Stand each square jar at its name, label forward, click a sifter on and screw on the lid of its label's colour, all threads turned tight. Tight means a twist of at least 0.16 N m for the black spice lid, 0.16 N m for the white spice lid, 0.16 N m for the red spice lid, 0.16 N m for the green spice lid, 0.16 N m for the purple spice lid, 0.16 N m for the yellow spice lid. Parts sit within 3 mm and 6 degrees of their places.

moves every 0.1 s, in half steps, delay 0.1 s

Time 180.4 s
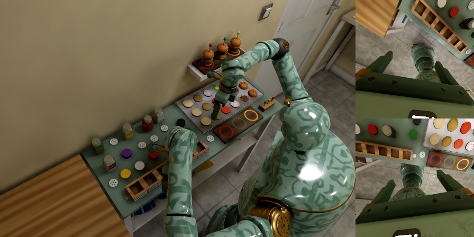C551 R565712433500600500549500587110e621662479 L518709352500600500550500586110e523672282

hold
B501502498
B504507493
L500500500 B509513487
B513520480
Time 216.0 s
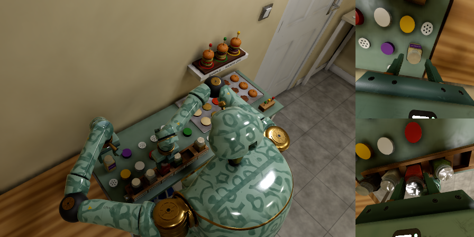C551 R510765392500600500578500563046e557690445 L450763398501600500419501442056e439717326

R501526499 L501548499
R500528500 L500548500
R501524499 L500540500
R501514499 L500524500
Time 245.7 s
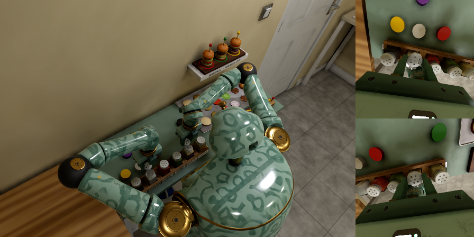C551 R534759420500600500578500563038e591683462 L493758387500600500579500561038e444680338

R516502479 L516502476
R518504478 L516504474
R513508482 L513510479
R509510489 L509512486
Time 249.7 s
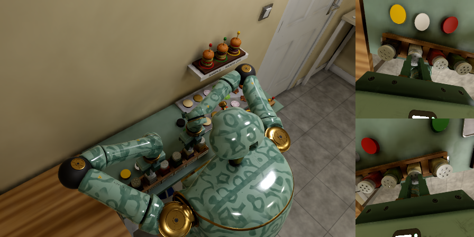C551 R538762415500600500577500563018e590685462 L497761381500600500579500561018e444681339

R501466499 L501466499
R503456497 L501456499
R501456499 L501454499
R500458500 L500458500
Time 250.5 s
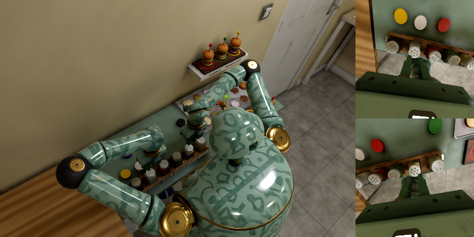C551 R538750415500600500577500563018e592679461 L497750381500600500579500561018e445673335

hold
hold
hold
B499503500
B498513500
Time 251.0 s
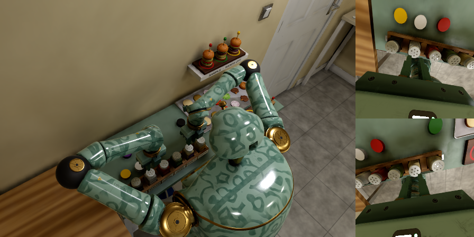C551 R538750415500600500577500563018e592679461 L497750381501600499579500561018e445674335

R500498497 B496525500
B495532500
B495532500
B496524500
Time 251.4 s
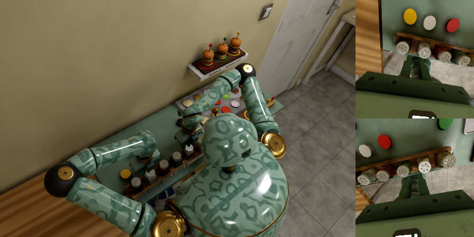C551 R531750407500600500577500563018e587679455 L490750373501600499579500561018e439674329

hold
hold
hold
hold
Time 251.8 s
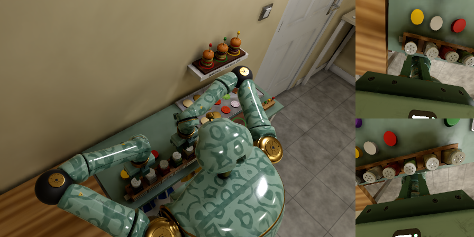C551 R529750404500600500577500563018e582679450 L488750370501600499579500561018e435674324

hold
hold
hold
R500500500500500500538 L500500500
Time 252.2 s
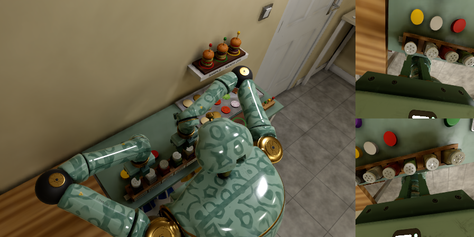C551 R528750404500600500577500563018e583679450 L487750370501600499579500561018e435674324

R490502501 L492500497
R476506503 L479500492
R446516510 L454498486
R419526516 L428498479
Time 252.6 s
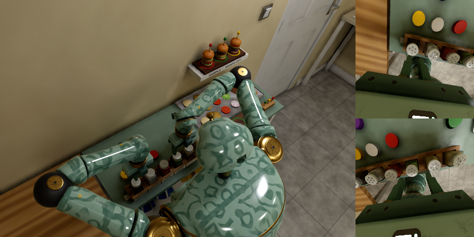C551 R525751405500600500577500563056e581679450 L485750369501600499579500561018e434674322

R393540521 L402500474
R382552523 L389500470
R378562524 L395500470
R376568526500502503500 L413500475
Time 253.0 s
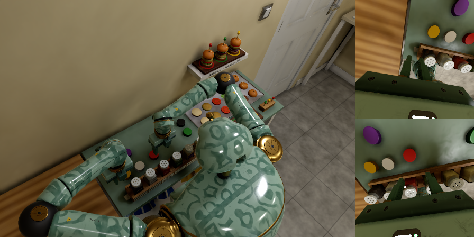C551 R503760409501600500577499563056e566684446 L464750364501600500579499561018e430680304

R376568526 L443500483
R378560524 L466498490
R386548525 L486498497500500503500
R400536522
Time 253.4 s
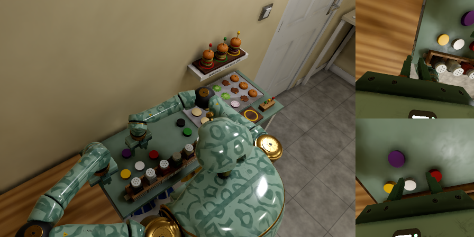C551 R478774413501600499578500563056e547696435 L453750361501600500579499561018e429684293

R430522516
R460512507
R483504502
hold
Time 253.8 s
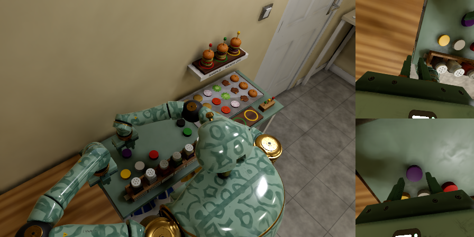C551 R466778416501600499578500563056e536704422 L453750361500600500579500561018e429684293

hold
hold
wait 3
R501510501
R504522502
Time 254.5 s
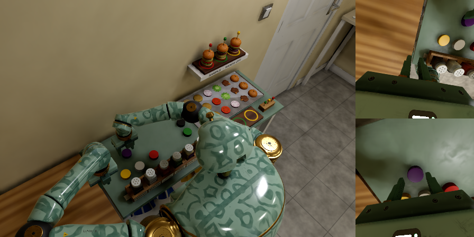C551 R465778416500600500578500563056e535704422 L453750361500600500579500561018e429684293

R503532500
R500532500
R500524500
R501512499500500500482
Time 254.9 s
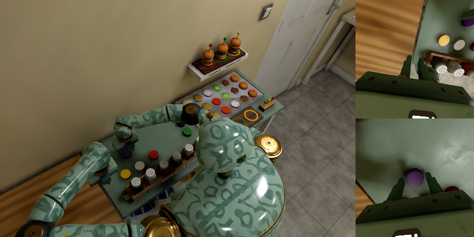C551 R465784416500600500578500563056e535708421 L453750361500600500579500561018e429684293

hold
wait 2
R500500500500500500491
R500498500
R503496500
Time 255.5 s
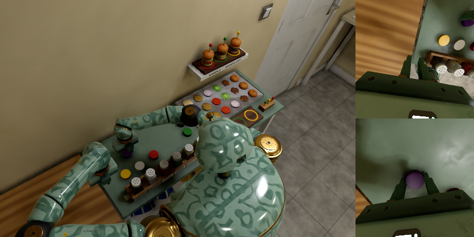C551 R465785416500600500578500563045e535709420 L453750361500600500579500561018e429684293

R513482499500496500500
R530462500500492500500
R561436501500486500500
R592414499500480500500 L503500500
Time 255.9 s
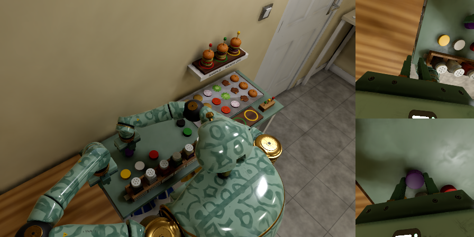C551 R469780416500600500575500566045e537705424 L453750361500600500579500561018e429684293

R615402499500474500500 L508504506
R626406500500470497500 L515510516500500500538
R630428498499470496500 L530522538
R629452497499470496500 L546538558
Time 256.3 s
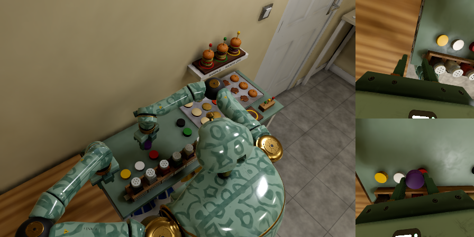C551 R492762417499600501562500579045e555688440 L455752363500600500579500561053e429684295

R629476500499470499500e608478542 L563556578
R627490501499470499500 L572570591
R622498498500472497500 L580576597
R609500496500474497500 L579576596
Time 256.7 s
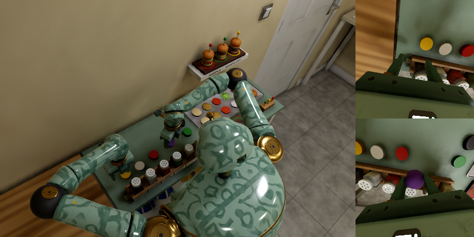C551 R518757417499600500544500590045e578682450 L468764380500600499579500561056e430685318

R578500498500482497500 L569564586
R547500500499490499500 L559550571
R521500499 L540532548
R507500499500498500500 L523518528
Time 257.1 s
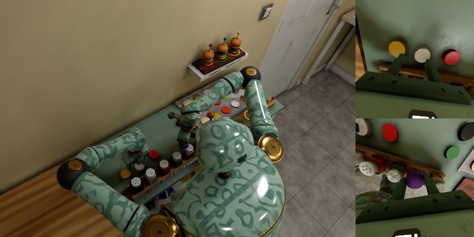C551 R532757417500600500533500594045e592680452 L481777396500600499579500561056e438693342

L508506512
hold
L500498500
hold
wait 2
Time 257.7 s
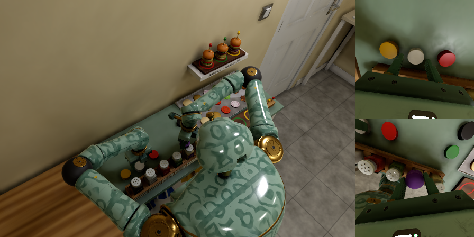C551 R532757417500600500533500594045e593680452 L483778399501600500579500561056e441695346

hold
R507500496497500491500 L501500501
R514500495495500483500 L503504503
R517504495494500479500 L504512502
R516508493494500481500 L503520500
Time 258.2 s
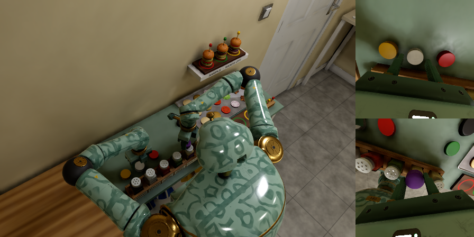C551 R534758417507600498533500594045e591680452 L483779399501600500579500561056e441696347

R516510493495504489500 L503528500
R514510495499510496500 L501530499
R514506495500524500500 L500522500501498501500
R513502493501540501500 L500510500501498501482
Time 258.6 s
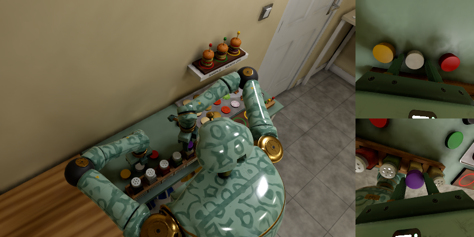C551 R537760416514599495538500593045e589681452 L484784399501600500579500561056e442699348

R509504495505550506500
R506508497508556512500
R501508499516556518500
R501508499521554519500 L501496499500500500492
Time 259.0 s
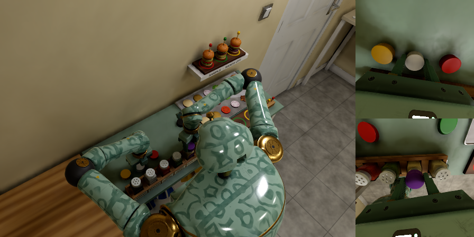C551 R539761415506600495569499573045e594684453 L484785399500600500579500562045e442700348

R500508497515550513500 L500482497
R499510499508550506500 L499462499
R499512501499550499500 L501436499
R499512501492552497500 L506416495500496500500
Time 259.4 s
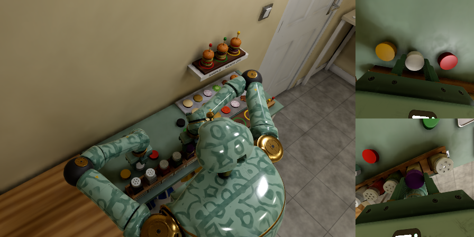C551 R538763415498600505590499543045e596686454 L484780399500600500579500562044e441697347

R501506501492558500500 L513404476500480500500
R501504499497566500500 L521406458499464499500
R501504499499584499500 L529420440499448499500
R501504499500604500500 L532444435499442499500
